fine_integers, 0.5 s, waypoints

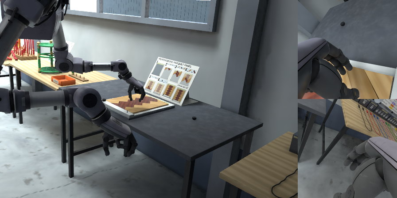R 292 -331 145, 0 -1 -100, 100 0 0, 56, tips 15 11 124, 24 82 125, 5 82 125, -11 40 66, -27 38 59. L 489 395 95, 0 -1 -100, -98 21 0, 37, tips 15 -21 125, 23 -73 126, 5 -73 125, -11 -40 66, -27 -38 59. Base. Camera 172 -1172 613, 23 92 -30, 97 -22 7
29239,-33066,14482,22206,22181,-78,5590,1512,1111,12404,2366,8185,12525,500,8217,12547,-1131,4017,6597,-2708,3777,5910,48874,39485,9498,19694,-24391,82,3689,1465,-2099,12480,2280,-7279,12554,500,-7296,12506,-1129,-3984,6577,-2709,-3778,5899,0,0,0

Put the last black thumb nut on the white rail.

29236,-33058,14477,22220,22204,-45,5529,1473,1109,12400,2330,8156,12526,500,8161,12546,-1143,4007,6579,-2729,3778,5874,58053,31795,7524,22170,-22265,-3,3698,1457,-2108,12484,2314,-7280,12553,500,-7300,12503,-1144,-3982,6588,-2744,-3811,5848,-3,3,0
